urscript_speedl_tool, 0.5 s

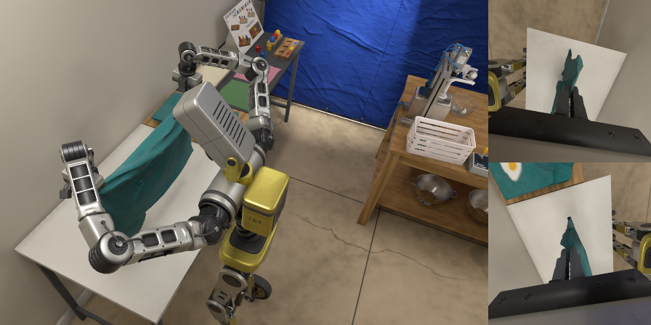R -199 914 1224, -8 100 3, 91 8 -41, 4. L -442 914 689, -8 100 4, -91 -9 42, 5. Base. Camera 1385, 3 73 68, 100 -4 0

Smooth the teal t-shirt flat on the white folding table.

speedl(in_tool([-0.001, 0.042, -0.087, 0.09, 0.00, 0.00]), a=5) # right
rq_move(255) # right
speedl(in_tool([-0.001, -0.042, -0.085, -0.08, 0.00, 0.00]), a=5) # left
rq_move(255) # left
set_base([0.000, 0.000, 0.000])
